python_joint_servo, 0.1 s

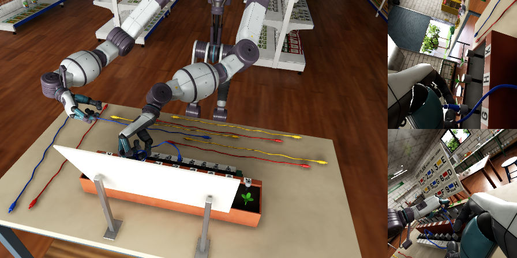R joints 53 30 -9 48 103 -79 -7, 811 -338 165, -21 93 -31, 97 22 0, 12, tips 24 35 133, 26 81 135, 9 54 93. L joints 72 0 -63 49 2 -39 11, 994 -120 130, 61 33 -72, -66 71 -25, 0, tips 22 -42 132, 29 -67 135, 8 -56 79. Torso joints 551. Base. Camera 1590 177 861, -74 -13 -66, -20 98 4
right.servo_j([0.921, 0.532, -0.149, 0.835, 1.804, -1.385, -0.130])
right.gripper.move(0.012)
right.move_thumb(0.024, 0.035, 0.133)
right.move_index(0.026, 0.081, 0.135)
right.move_middle(0.009, 0.054, 0.093)
left.servo_j([1.254, -0.001, -1.101, 0.856, 0.031, -0.683, 0.195])
left.gripper.move(0.000)
left.move_thumb(0.022, -0.042, 0.132)
left.move_index(0.029, -0.067, 0.135)
left.move_middle(0.008, -0.056, 0.079)
torso.move(0.551)
base.move(0.000, 0.000, 0.000)

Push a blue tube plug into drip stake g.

right.servo_j([0.920, 0.531, -0.150, 0.831, 1.803, -1.385, -0.132])
right.gripper.move(0.008)
right.move_thumb(0.025, 0.039, 0.131)
right.move_index(0.027, 0.076, 0.133)
right.move_middle(0.009, 0.054, 0.091)
left.servo_j([1.253, -0.002, -1.101, 0.852, 0.033, -0.681, 0.194])
left.move_thumb(0.025, -0.045, 0.130)
left.move_index(0.029, -0.068, 0.133)
left.move_middle(0.008, -0.055, 0.085)
